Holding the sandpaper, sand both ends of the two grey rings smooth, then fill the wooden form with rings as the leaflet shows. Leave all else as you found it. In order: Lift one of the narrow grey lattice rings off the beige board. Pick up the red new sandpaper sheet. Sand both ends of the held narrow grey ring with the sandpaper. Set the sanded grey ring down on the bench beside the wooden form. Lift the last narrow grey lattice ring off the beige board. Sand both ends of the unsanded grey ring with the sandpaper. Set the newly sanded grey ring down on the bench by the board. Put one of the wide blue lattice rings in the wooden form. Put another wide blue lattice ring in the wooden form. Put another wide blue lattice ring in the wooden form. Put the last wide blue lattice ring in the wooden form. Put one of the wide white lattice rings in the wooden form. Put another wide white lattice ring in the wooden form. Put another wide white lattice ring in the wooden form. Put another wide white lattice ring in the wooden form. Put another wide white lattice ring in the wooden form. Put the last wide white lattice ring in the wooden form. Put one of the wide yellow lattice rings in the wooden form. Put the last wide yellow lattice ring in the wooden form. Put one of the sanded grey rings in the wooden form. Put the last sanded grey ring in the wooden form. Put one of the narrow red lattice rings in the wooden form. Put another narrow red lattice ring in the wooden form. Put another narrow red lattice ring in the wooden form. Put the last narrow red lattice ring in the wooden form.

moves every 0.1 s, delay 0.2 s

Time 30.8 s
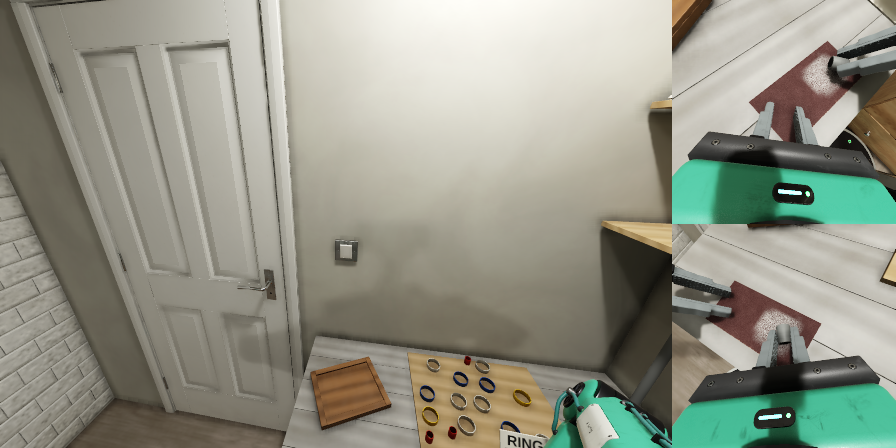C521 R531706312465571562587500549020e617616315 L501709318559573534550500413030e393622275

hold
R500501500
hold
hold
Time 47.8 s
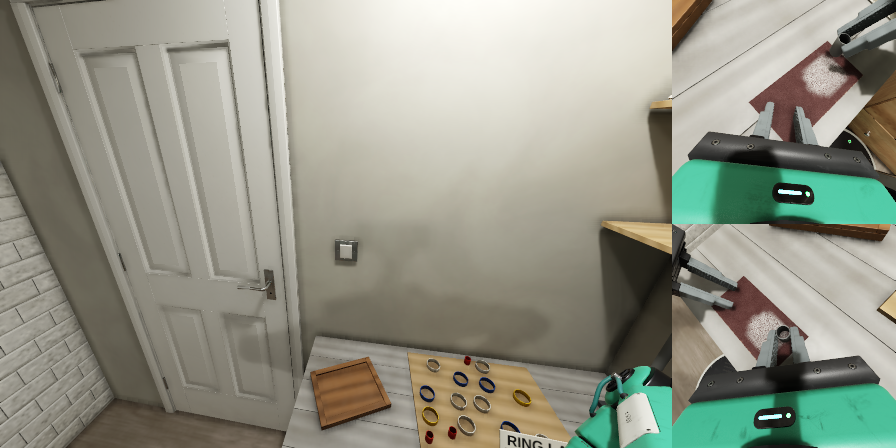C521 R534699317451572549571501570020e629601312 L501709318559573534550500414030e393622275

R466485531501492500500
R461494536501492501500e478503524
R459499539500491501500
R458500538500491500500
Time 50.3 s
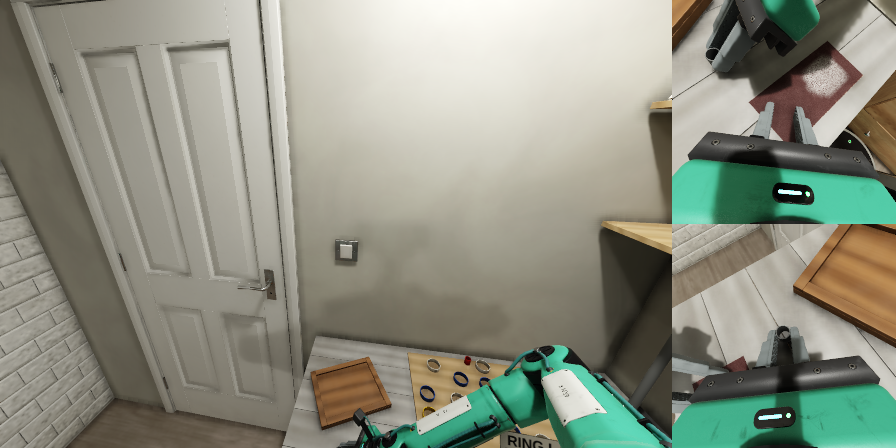C521 R501705349439570536551500586020e607609329 L502709318559573534550500413030e393622275

hold
hold
hold
hold
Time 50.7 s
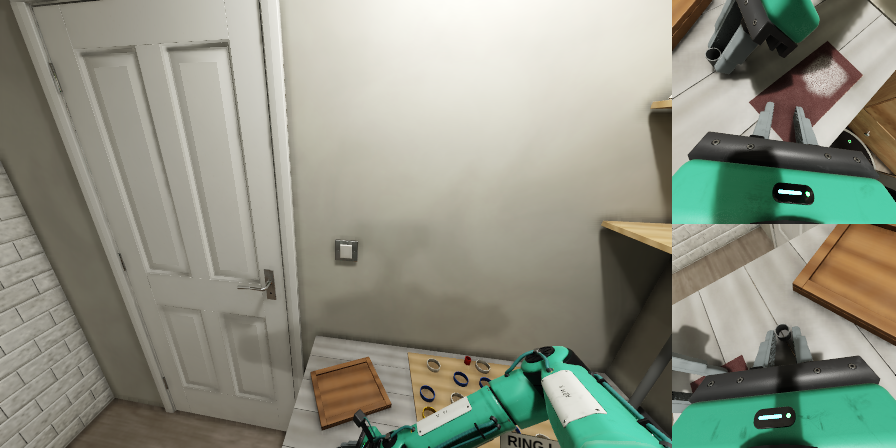C521 R501706348439571536551499586025e607609329 L502709318559573534550500413030e393622274

hold
hold
hold
R499499499
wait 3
R499491500500500500511
R500481500
R503471500
R507468500499500499500
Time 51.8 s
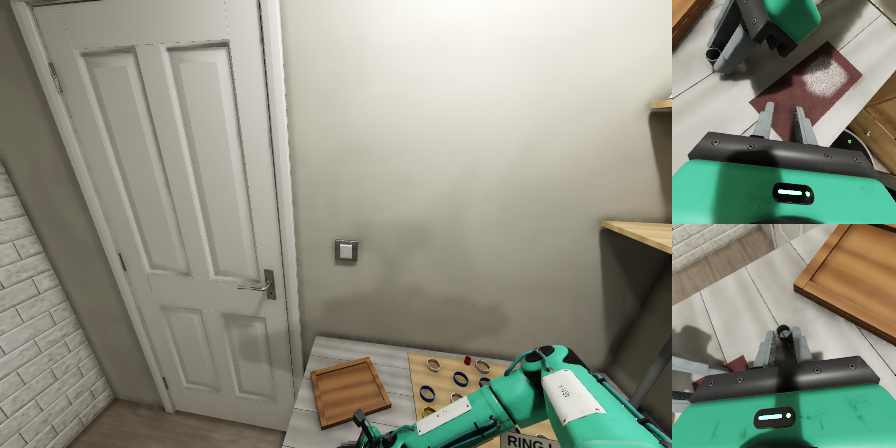C521 R501702348439571536551500586036e608607330 L502709318559573534550500413030e393622274

R513474499494504497500
R518483499488508495500e505469509
R523490499485510494500e504470508
R527493499485510494500e506469506
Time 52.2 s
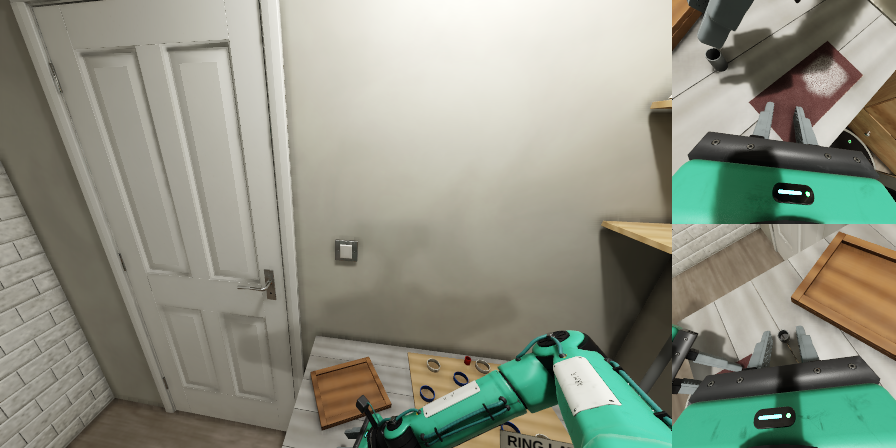C521 R505692348443574534554503584036e612596332 L501709318559573534550500413030e393622275

R529495498484510494500e506471504
R530494498484510494500
R530494498485510493500e509479497
R529494498485510493500e512484493
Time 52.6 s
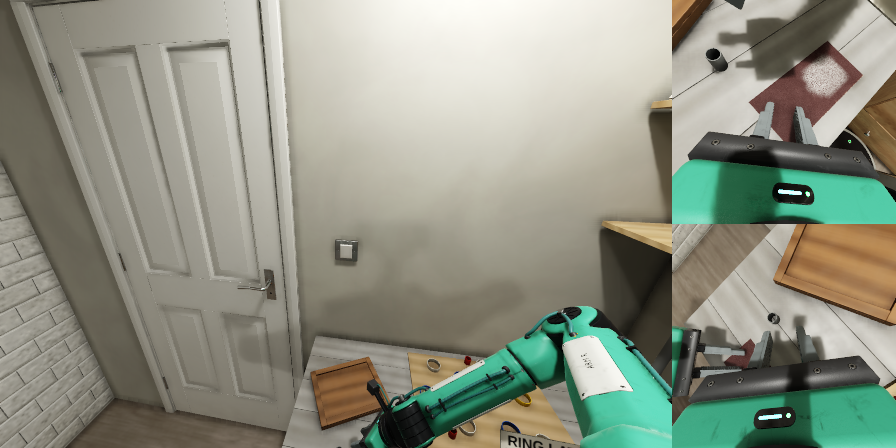C521 R518689348455586522568517571036e615584333 L502709318559573534550500413030e393622274

R529494497484510493500e513490490
R529494498484510493500e515493488
R529494497484510493500
R529493497485510494500
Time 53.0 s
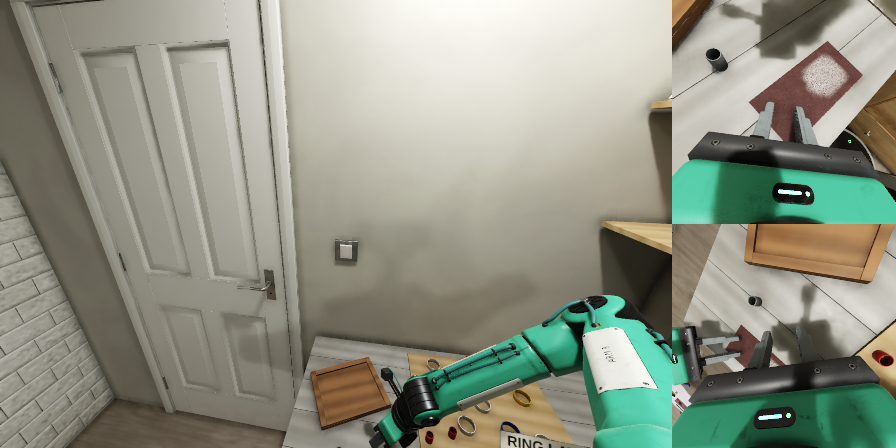C521 R531687347466594508579524556036e622579328 L501709318559573534550500413030e393622274

R528493497485510494500
R528493496484510493500
R528494497484510493500
R528494497485510494500
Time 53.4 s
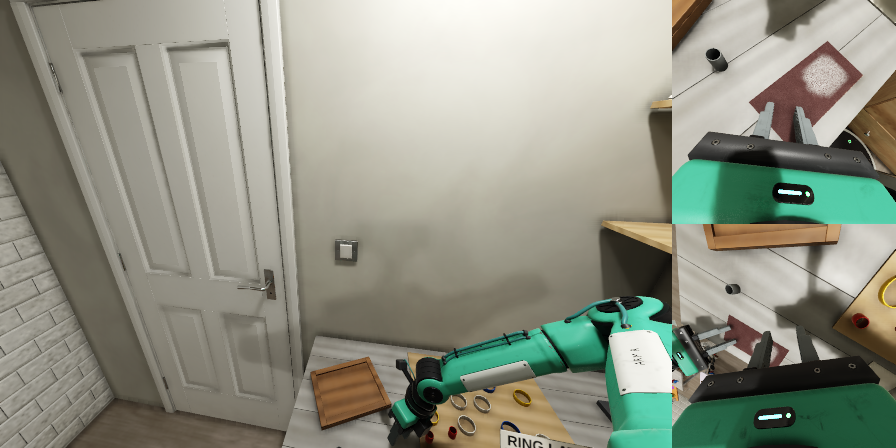C521 R543684346474596491589527538036e626575324 L501709318559573534550500413030e393622274

R529495497485510494500
R528495497484510493500
R528495497484510493500
R528496496485510493500
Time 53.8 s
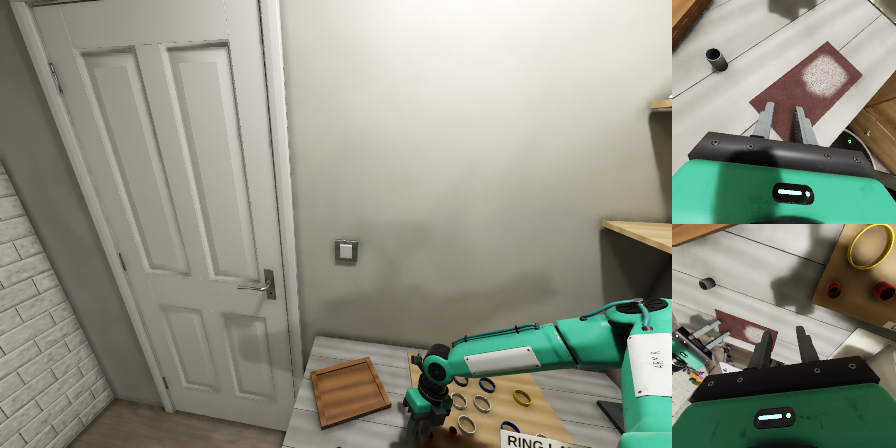C521 R555682345480594473595525518036e629574321 L501709318559573534550500413030e393622274

R528497496485510493500
R529497497485510494500
R534497498488508495500
R540498498491505496500e506498493
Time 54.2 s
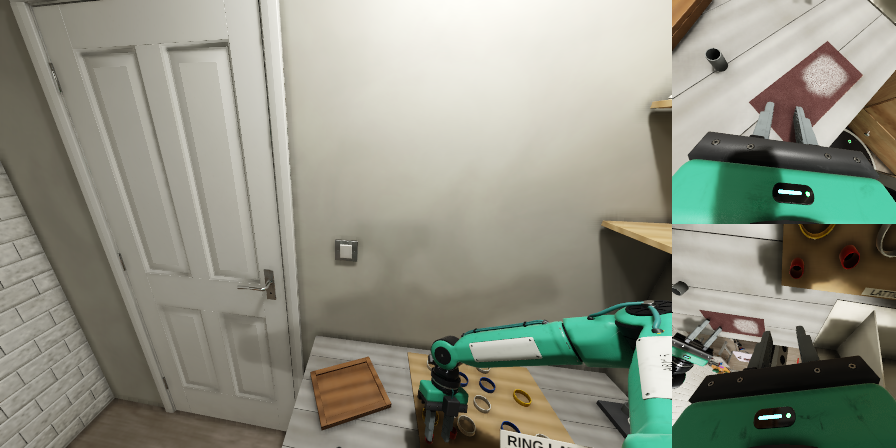C521 R566681344483589457598519501036e630574320 L501709318559573534550500413030e393622274

R547500499493504496500e508497490
R552502500493505496500e507499491
R556505499492505497500
R555507499492505497500
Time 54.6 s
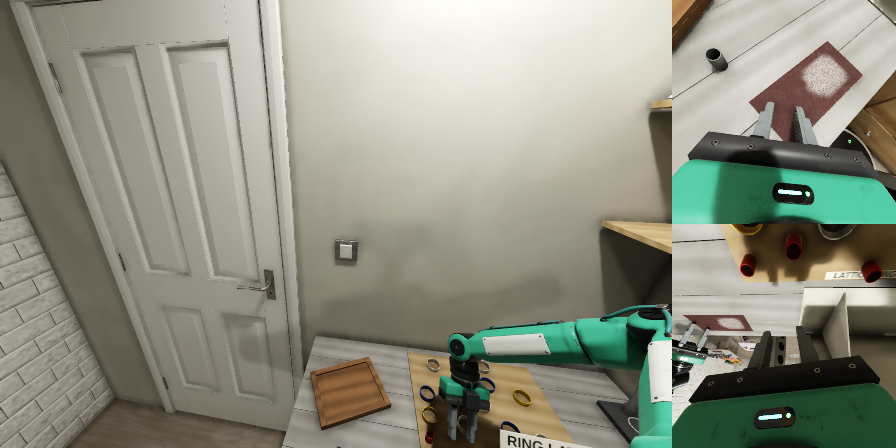C521 R583681343484583447599513491036e634573315 L501709318559573534550500413030e393622274

R555508498493505496500
R554509499493505496500
R555509499493505496500
R553510499493504496500
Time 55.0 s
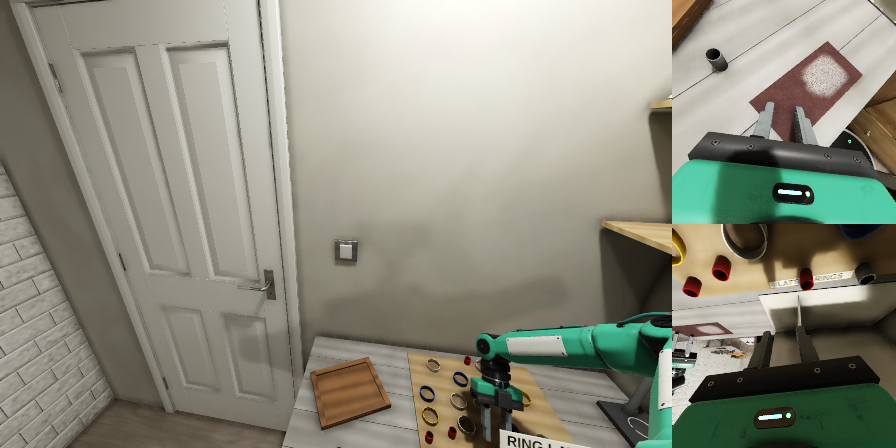C521 R607684343483578440598508482036e634575314 L501709318559573534550500413030e393622274

R548515500493504497500
R539520500494503497500e483528515
R524521499497502498500
R510519498
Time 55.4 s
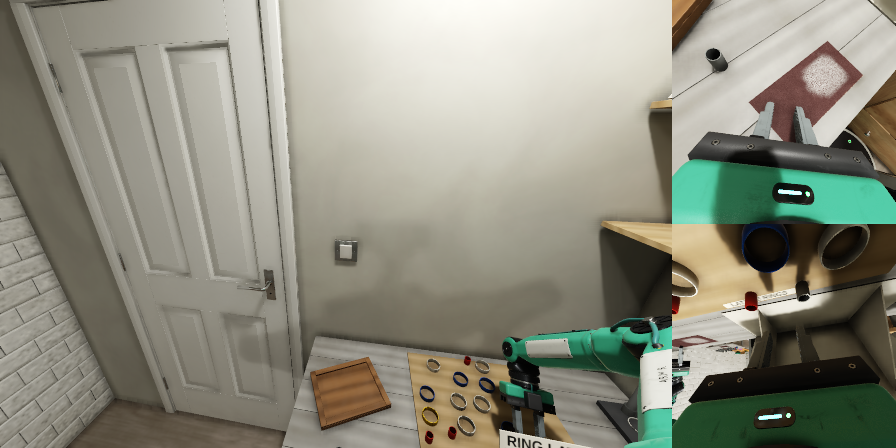C521 R630691343481571432597501474036e630583319 L501709318559573534550500413030e392622274

R502511499
R500504500
hold
hold
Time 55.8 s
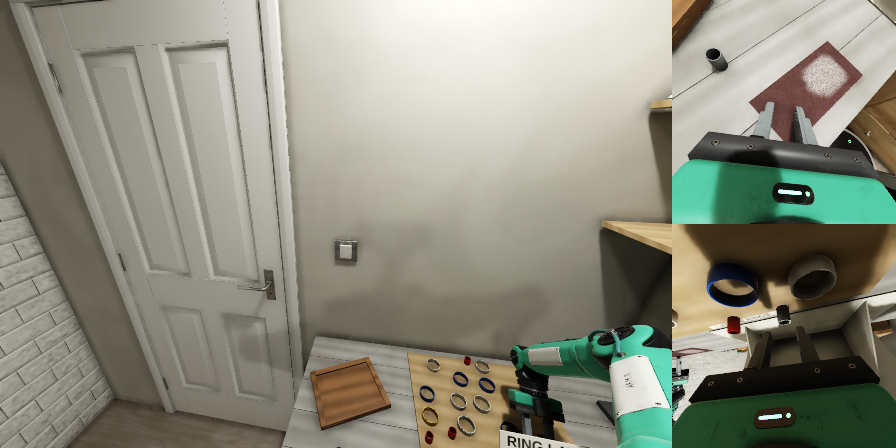C521 R633696343481571432596500473036e627588320 L501709318559573534550500413030e392622274

R499506496
R499514493
R499518493499500500500
R499516495
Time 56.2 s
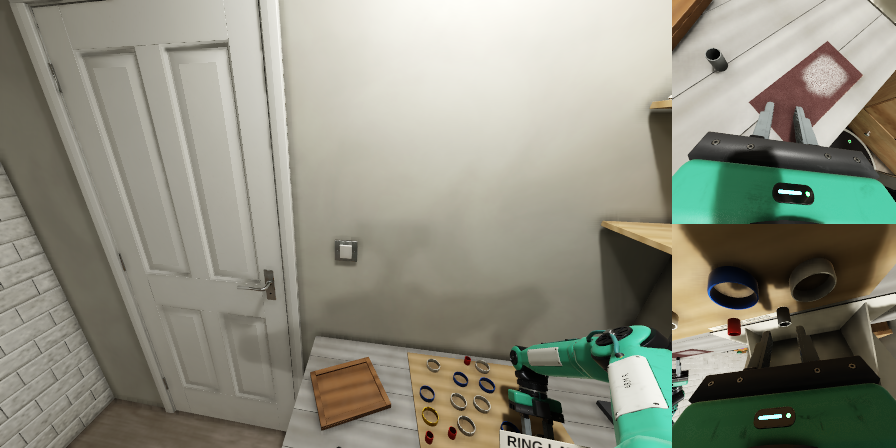C521 R633698342482571432596500474036e626590321 L501709318559573534550500413030e392622274

R499510498
R499504499
hold
hold
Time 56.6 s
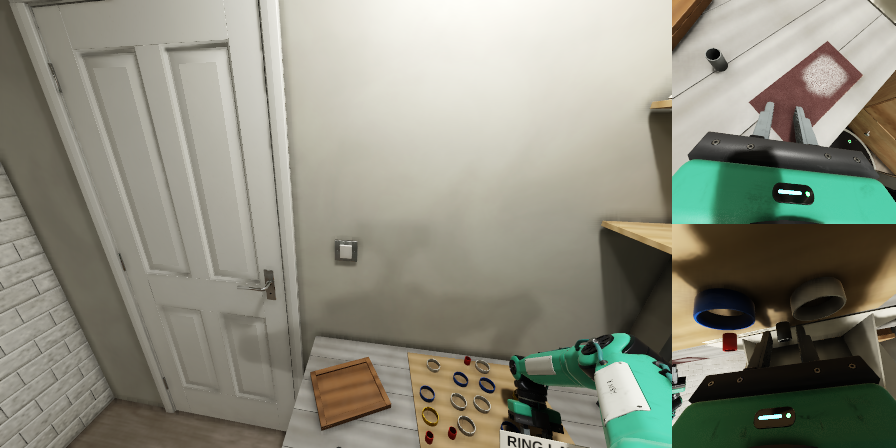C521 R633704341481570431596500473036e623594322 L501709318559573534550500413030e392622274

R500499500500500500464
hold
hold
hold
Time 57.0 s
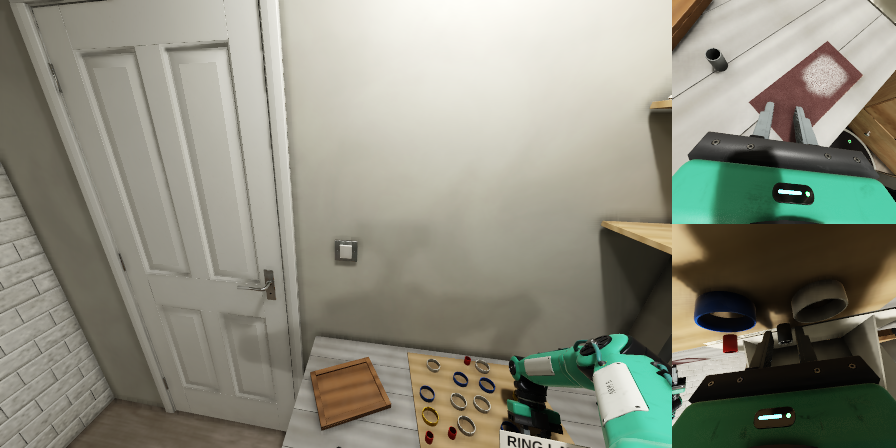C521 R633705341481570431596500473020e623595322 L501709318559573534550500413030e392622274

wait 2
R500490499
R498480499
R488470502501499500500
R476468505500498500500
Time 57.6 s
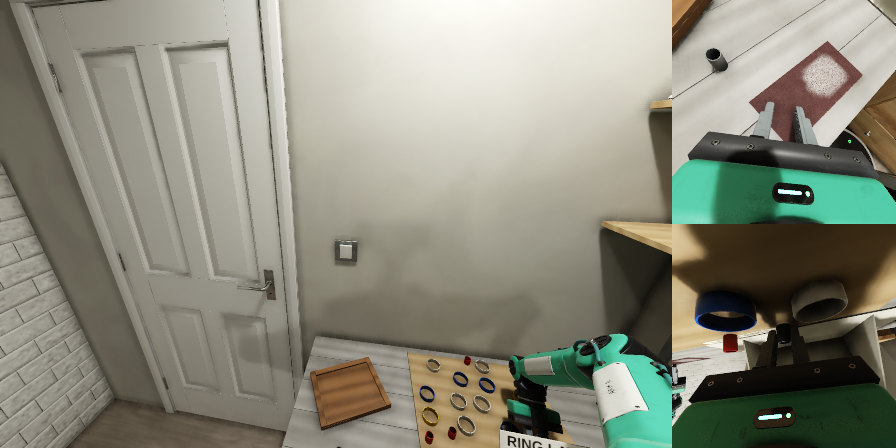C521 R633702341482570431596499474020e626591320 L501709318559573534550500413030e392622274

R461478509500496500500e502484503
R451491512499495500500e490496513
R445498514499495500500e484503517
R445500513500495500500e483505517
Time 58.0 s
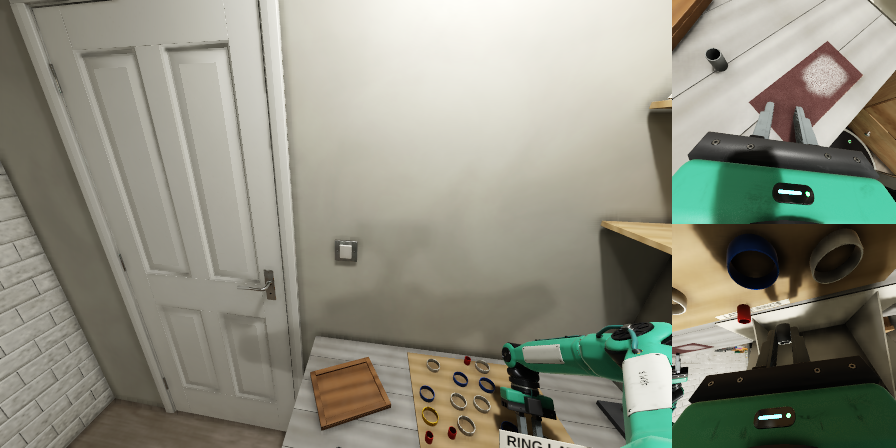C521 R621692344485571431597500478020e628583321 L501709318559573535550500414030e392622275

R445500512500495500500e480505519
R445500511500495501500e477506521
R444500507500495501500
R444500503500495500500
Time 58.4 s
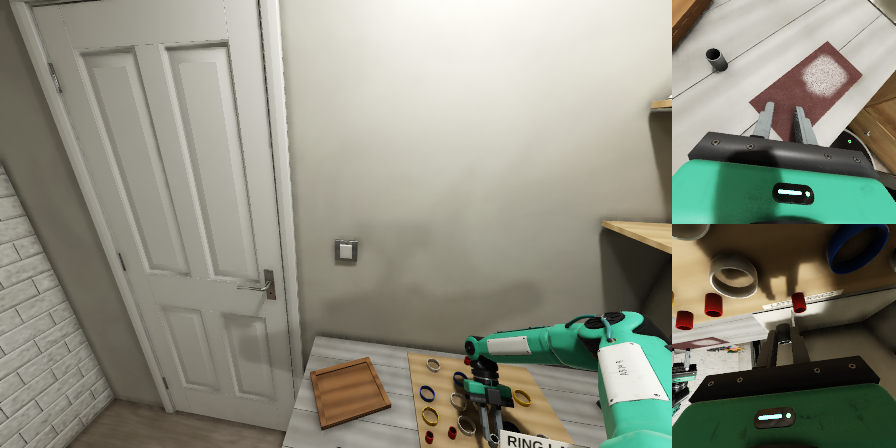C521 R595692350491570430599499486020e620585328 L501709318559573534550500414030e392622274

R444500497500495500500
R444499493500495500500
R445499487e480503514
R446500481500498501500e480503513
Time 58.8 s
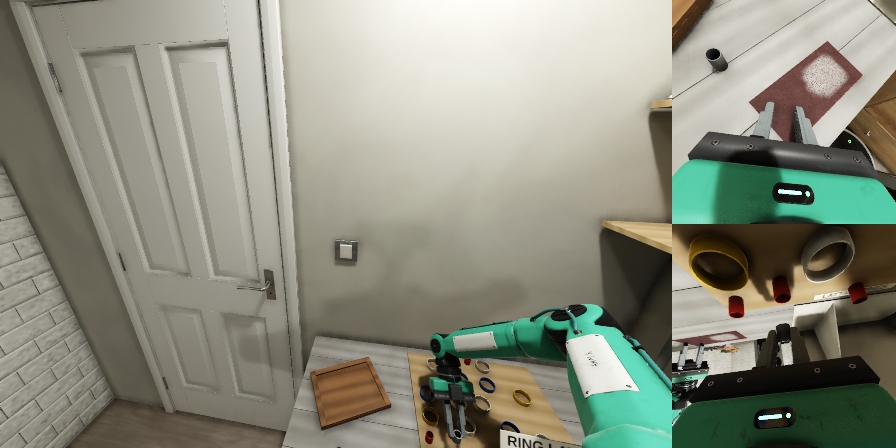C521 R572692350496570429600499494020e612587335 L501709318559573534550500413030e393622274

R449500476e482503511
R451500472500499500500e485505508
R453499468500499500500e486506507
R455499465500499500500e485506507
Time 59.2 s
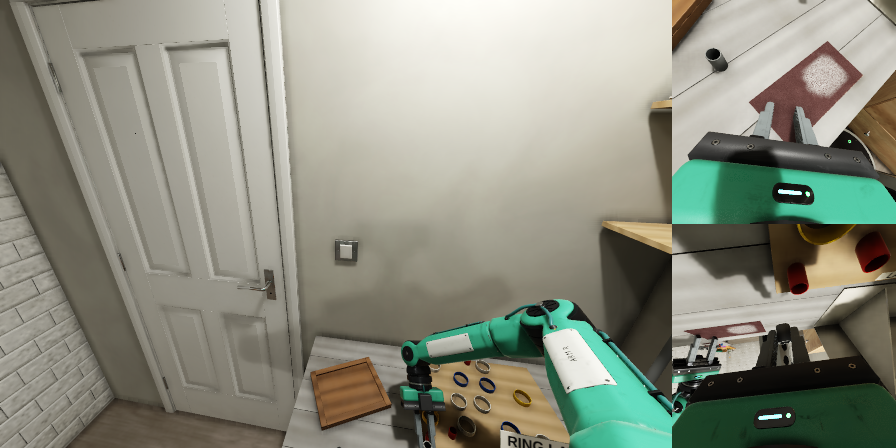C521 R551692340498570429600499496020e605588339 L502709318559573534550500413030e393622274

R456499464500499501500e483505508
R456500463500499501500
R457502464500499500500
R461505467500499500500
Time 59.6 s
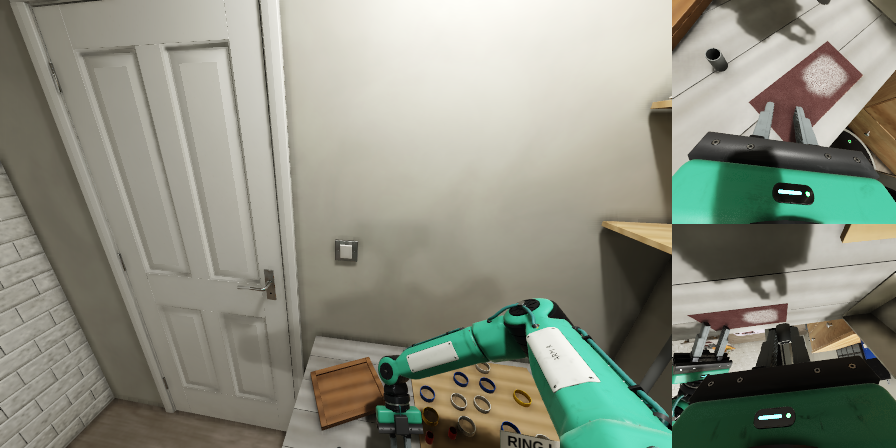C521 R532692326499570429600500498020e598591342 L502709318559573534550500413030e393622274

R471514476
R482523486e478518503
R493525493e483516501
R498521498
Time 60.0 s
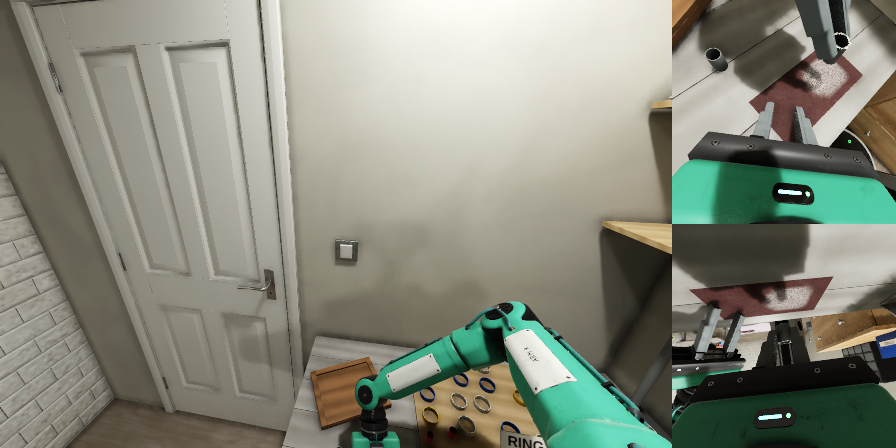C521 R521696316500570429600499499020e588597345 L502709318559573534550500413030e393622274

R500512499
hold
hold
hold
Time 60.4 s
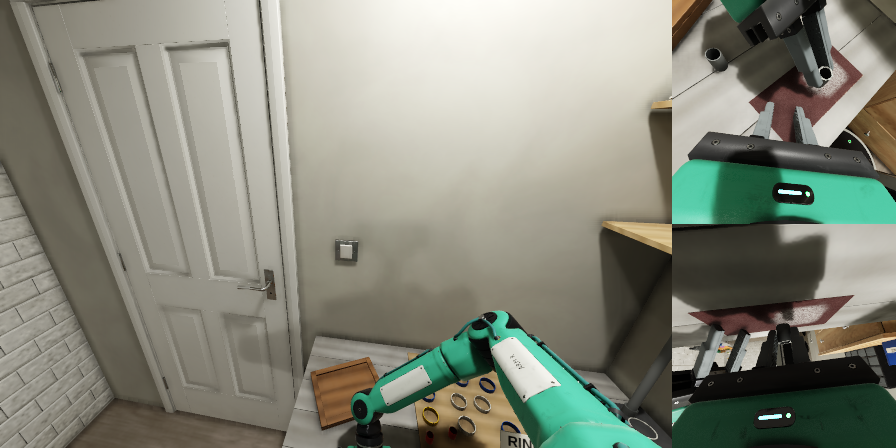C521 R519704315499570429600500499020e586601344 L502709318559573534550500413030e393622274

R500500500
R501504500
R502508501
R502507500501500500500
R501504500
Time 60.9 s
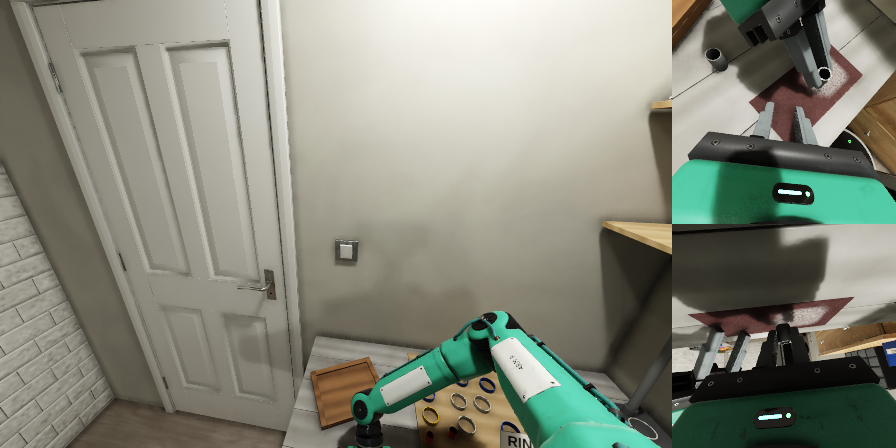C521 R520706315499570429600500499020e586602344 L502709318559573534550500413030e393622274

R501504499
hold
hold
hold
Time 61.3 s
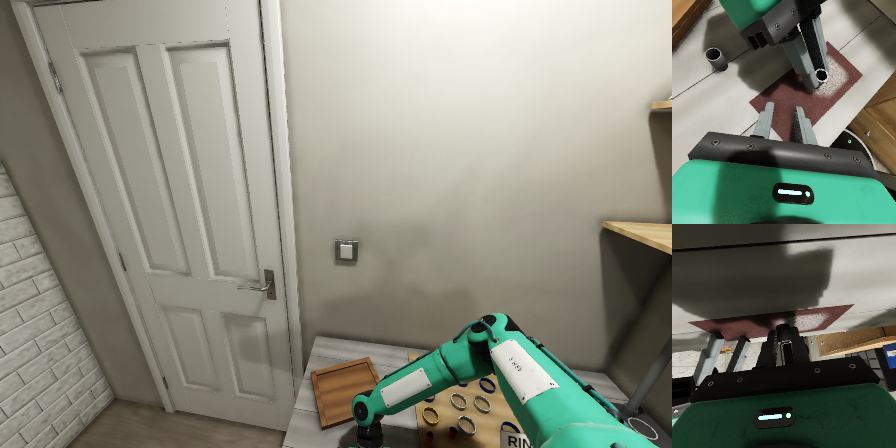C521 R520706316499570429600500499020e586602344 L502709318559573534550500413030e393622274

R516503499500499500500
R530502499499499500500
R540502499499500499500
R538502499
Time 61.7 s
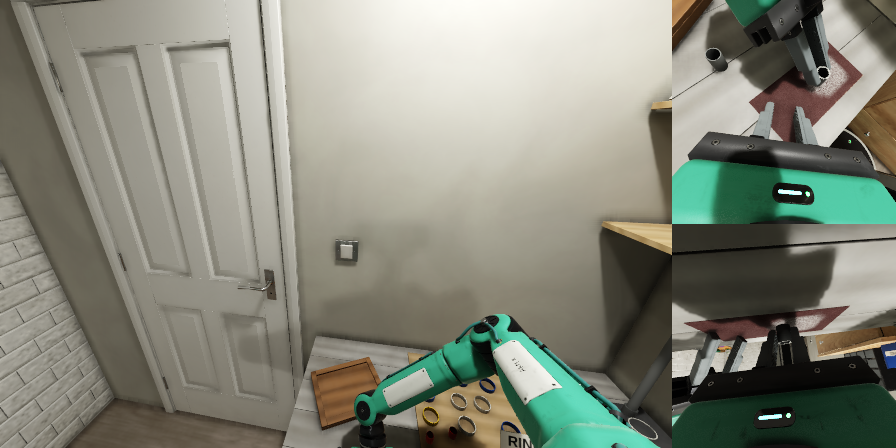C521 R525706315499569428600501499020e590602343 L502709318559573534550500413030e394622274

R520499500
R499496500
R477496503502499497500e479499510
R465498505502499497500e468502513
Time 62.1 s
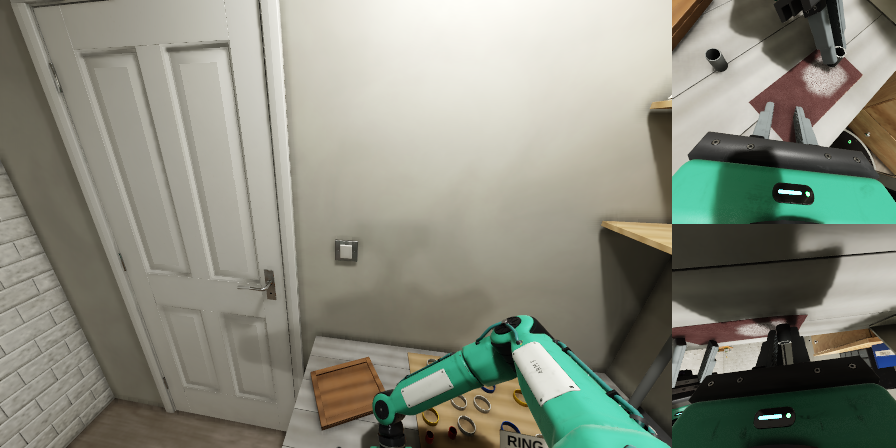C521 R533706316499569428600500499020e595600341 L501709318559573535550500414030e393622274

R468502505502500498500
R482505503
R506504498
R524502493
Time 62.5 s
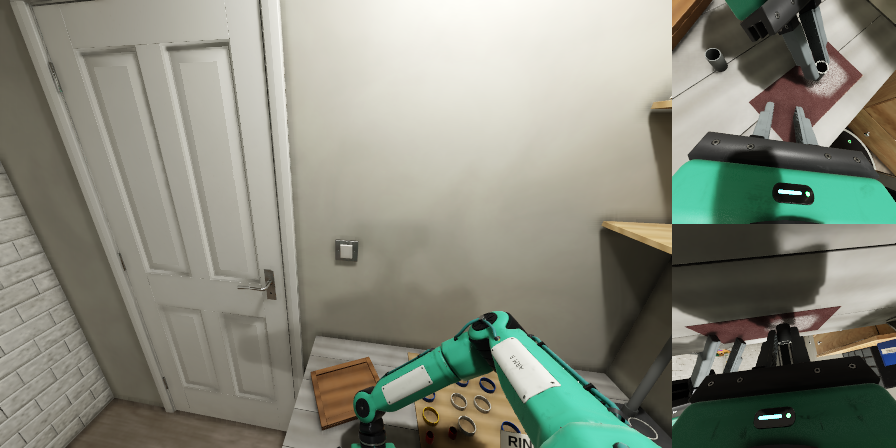C521 R522706317502571429600497500020e585601344 L502709318559573534550500413030e394622274

R535502489
R535502490500499499500
R519499494
R498496497
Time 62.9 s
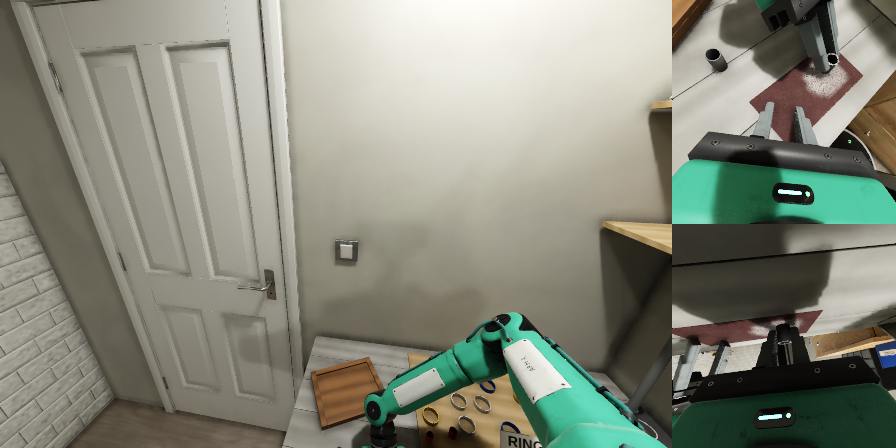C521 R533706315501571430600498499020e594600341 L502709318559573534550500413030e393622274

R475496492500500501500e485502506
R462498487501500503500e478506507
R467503490501500503500e479509505
R482505496
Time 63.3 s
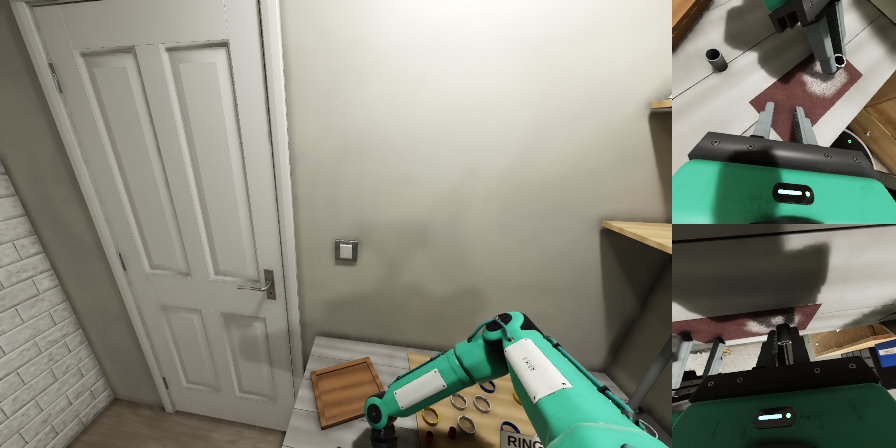C521 R525705312500571430600499500020e590600343 L502709318559573534550500413030e393622274

R506504498
R524502494
R536502491
R537502491
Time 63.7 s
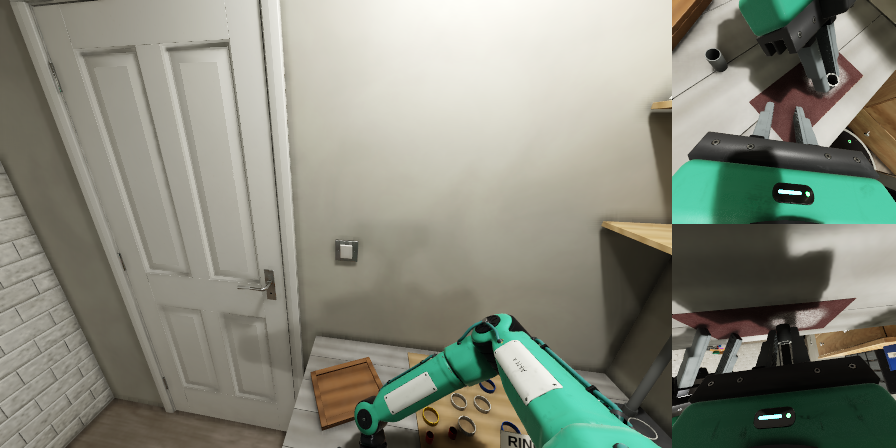C521 R526706310498572430600501499020e591601342 L502709318559573534550500413030e394622274

R521499494
R500496501499499499500
R479496518498499498500e477502510
R468498532497500497500e465506513
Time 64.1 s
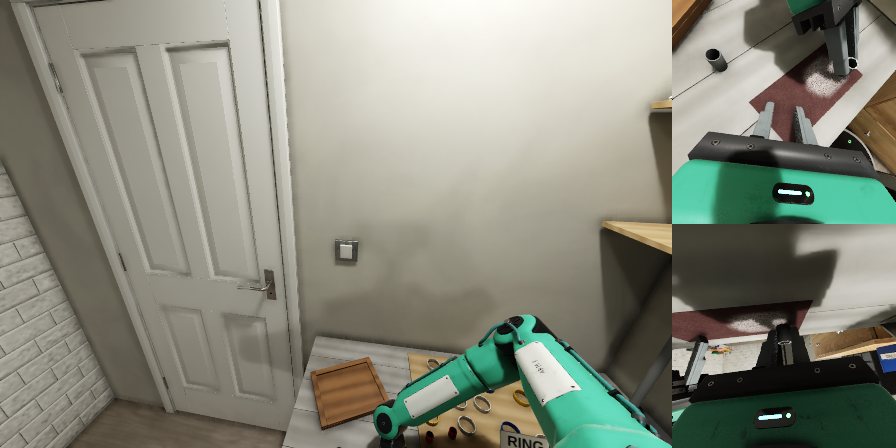C521 R532706309499571430600501499020e596600340 L501709318559573534550500413030e393622274

R471502525e468508510
R484505509
R507504500
R525502499
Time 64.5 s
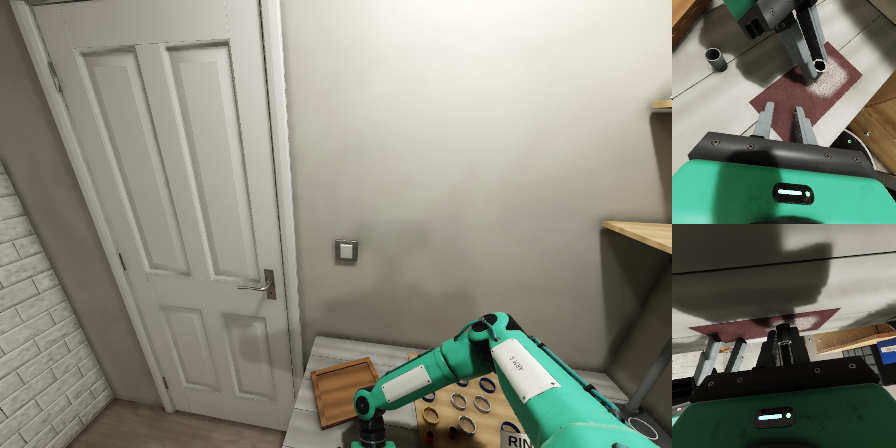C521 R522706318501569427600498500020e585602344 L502709318559573534550500413030e393622274

R536502500
R537501500
R521499500
R499496497
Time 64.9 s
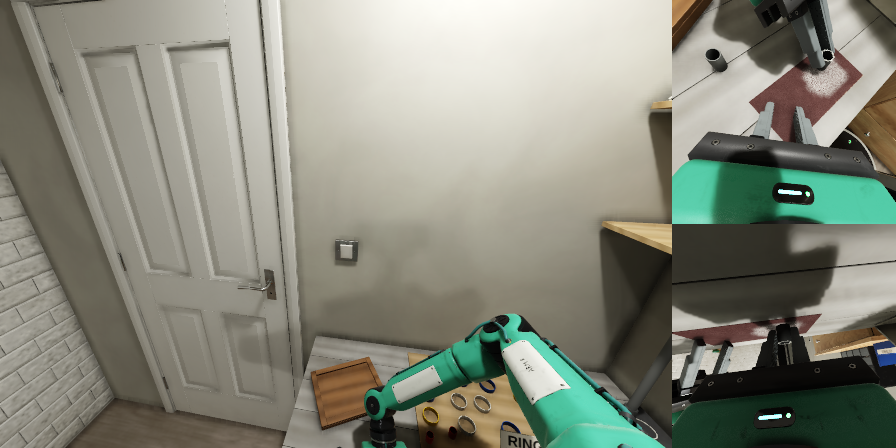C521 R532706318500569428600499499020e594600341 L502709318559573534550500413030e393622274

R474496489502499499500e482500508
R461498483504499499500
R467502489
R482505497
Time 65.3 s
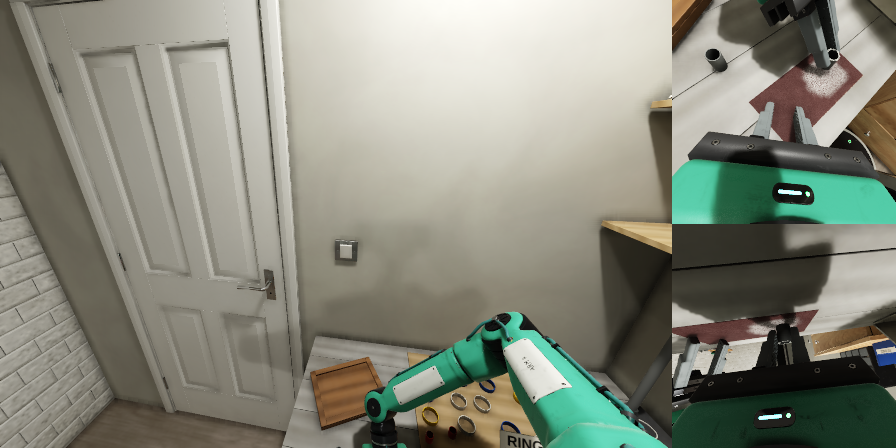C521 R525705315502571430600498500020e589600343 L502709318559573534550500413030e393622274

R506504497
R524502491
R534502485
R535502486
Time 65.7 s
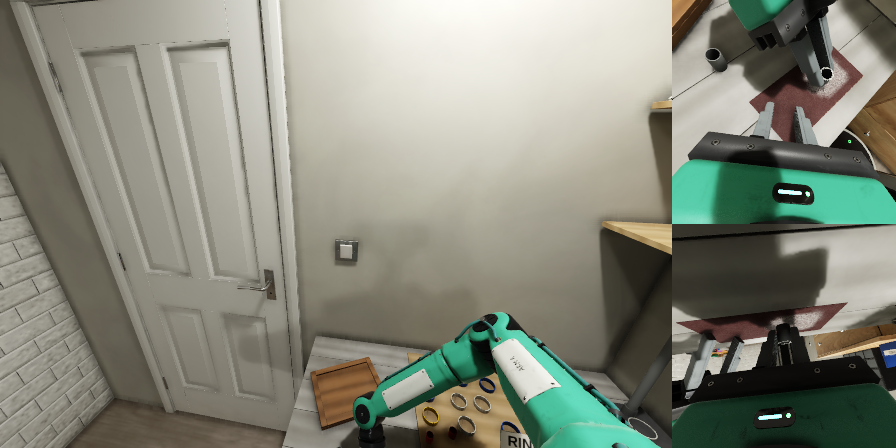C521 R526706312501572430600498499020e589601343 L502709318559573534550500413030e393622274

R519499492
R499496499e498497502
R477496506499500501500e483502507
R466498510498500503500e475507508
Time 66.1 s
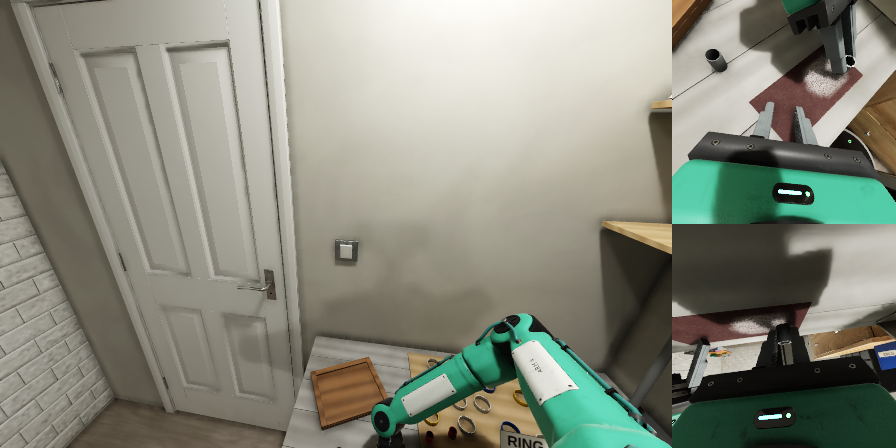C521 R532706310501572430600498500020e594599341 L501709318559573534550500413030e393622275

R470502507498500502500
R483505502
R505504499
R525502499
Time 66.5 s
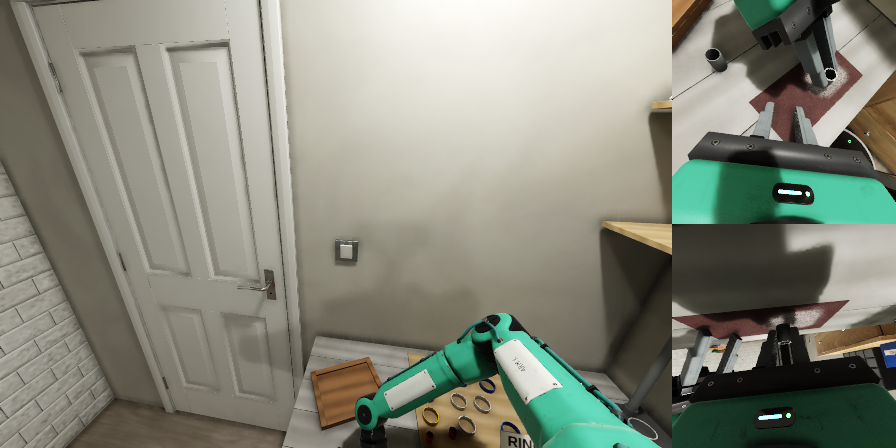C521 R521706313500570429600500500020e587602343 L502709318559573534550500413030e393622274

R537502498
R537501498
R520498498
R498496500
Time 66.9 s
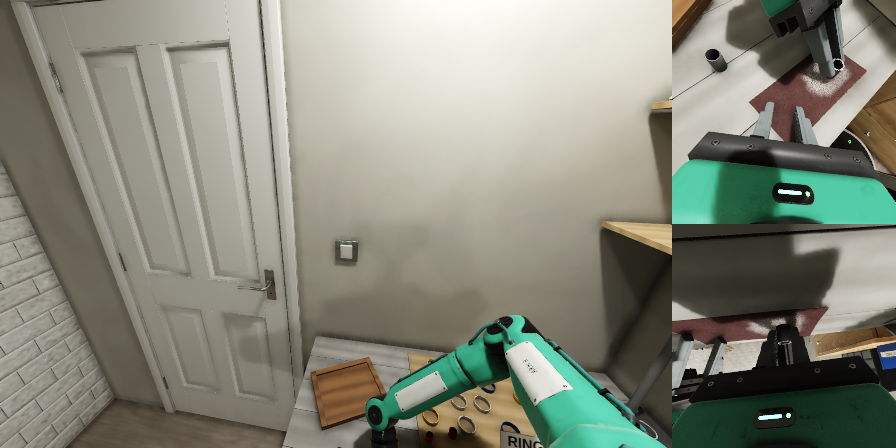C521 R532706313498570429600501499020e595600341 L502709318559573534550500413030e393622274

R477496511500500498500e478501510
R467498520500500496500
R470502516
R483505506
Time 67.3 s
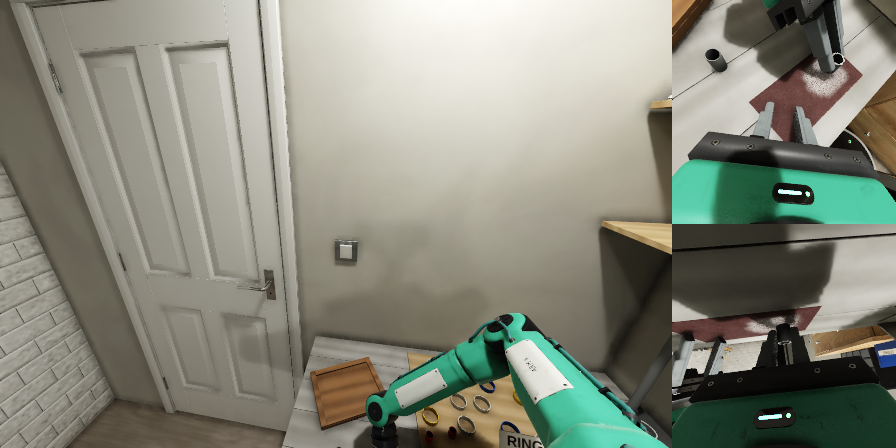C521 R524705318502570429600497500020e589600343 L502709318559573534550500413030e393622274

R506504499
R524502496
R535502494
R537501494e524491493
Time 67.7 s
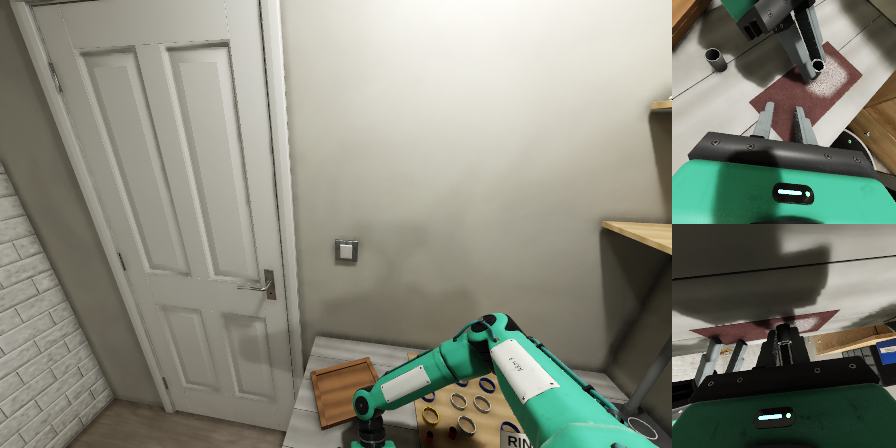C521 R527706318501570429600498499020e588602343 L502709318559573534550500413030e393622274

R526495496
R512489498
R501490499
hold
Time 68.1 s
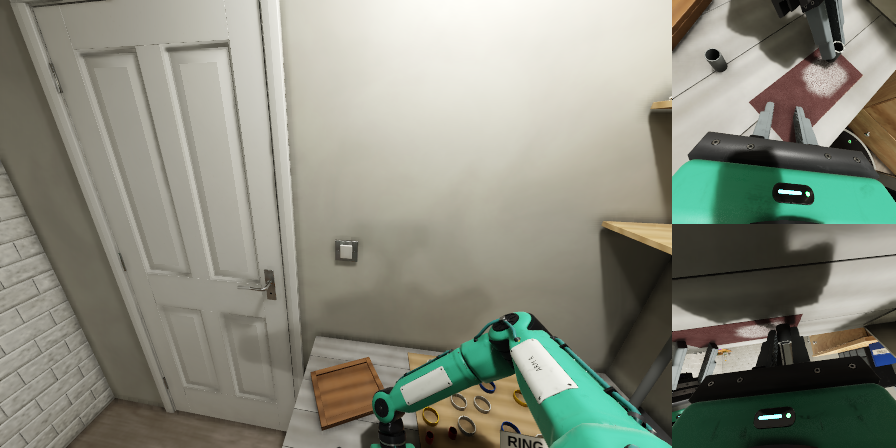C521 R535704317502570429600497499020e596598341 L502709318559573534550500413030e393622274

hold
hold
R500491498
R500483498501500500500
R499485499507498501500
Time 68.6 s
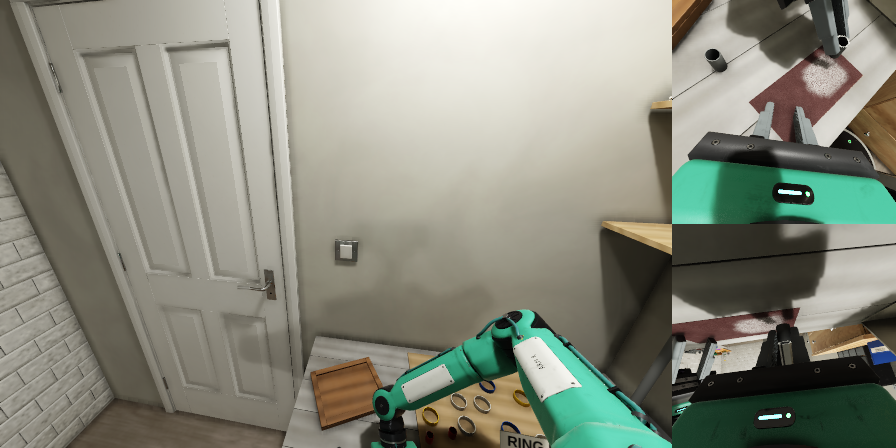C521 R535703317502570429600497500020e597597341 L502709318559573534550500413030e393622274

R499492498513496503500
R499497498516495505500
R499500498517495505500
R499502498518495505500e508488499
